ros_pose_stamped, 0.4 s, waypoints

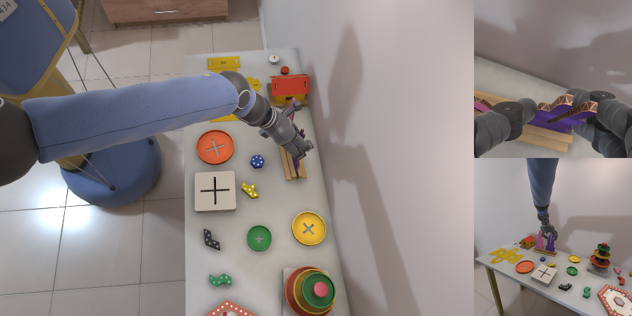R 987 -116 165, 54 22 -81, 54 -83 13, 31, tips 0 -27 176, 15 21 177, -15 31 179. Base. Camera 930 -605 1038, -11 40 -91, 97 24 -2
pose: {position: {x: 0.9871, y: -0.1156, z: 0.1652}, orientation: {x: -0.906, y: -0.288, z: -0.309, w: 0.025}}
gripper: {position: 0.0308}
thumb: {thumb_x: 0.0000, thumb_y: -0.0275, thumb_z: 0.1759}
index: {index_x: 0.0152, index_y: 0.0210, index_z: 0.1767}
middle: {middle_x: -0.0152, middle_y: 0.0307, middle_z: 0.1786}
base: {forward: 0.0000, left: 0.0000, turn_left: 0.000}

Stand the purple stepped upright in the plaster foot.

pose: {position: {x: 0.9702, y: -0.1279, z: 0.2098}, orientation: {x: -0.906, y: -0.289, z: -0.308, w: 0.022}}
gripper: {position: 0.0178}
thumb: {thumb_x: 0.0000, thumb_y: -0.0253, thumb_z: 0.1755}
index: {index_x: 0.0152, index_y: 0.0237, index_z: 0.1768}
middle: {middle_x: -0.0152, middle_y: 0.0228, middle_z: 0.1766}
base: {forward: 0.0000, left: 0.0002, turn_left: 0.000}
